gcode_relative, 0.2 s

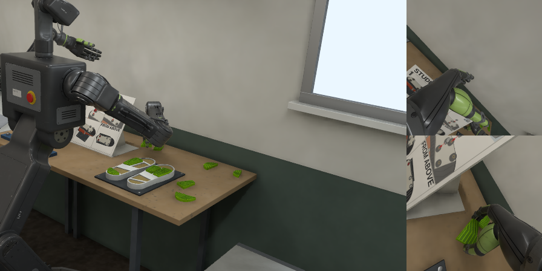R 552 -55 865, 1 0 -100, 72 70 1, 65, tips 15 6 124, 24 86 126, 6 87 125, -9 41 58, -21 40 53. L 517 271 1263, 43 -89 -16, -78 -45 43, 96, tips 15 12 123, 21 -106 124, 4 -106 125, -13 -107 122, -28 -104 102. Base. Camera -969 -1342 1545, 80 51 -30, 56 -82 9

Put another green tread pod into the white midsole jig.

T1 G91 G1 X-5.5 Y-2.5 Z1.8 A-0.1 B0.0 C1.7 S50.3
